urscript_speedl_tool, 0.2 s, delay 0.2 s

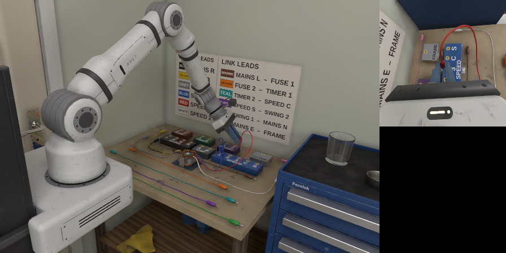R 213 493 1133, 63 76 -17, -43 15 -89, 11. Base. Camera 602, 1 36 93, 100 -3 0

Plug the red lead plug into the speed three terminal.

speedl(in_tool([-0.020, 0.000, 0.018, 0.02, 0.19, -0.35]), a=5)
rq_move(255)
set_base([0.000, 0.000, 0.00])
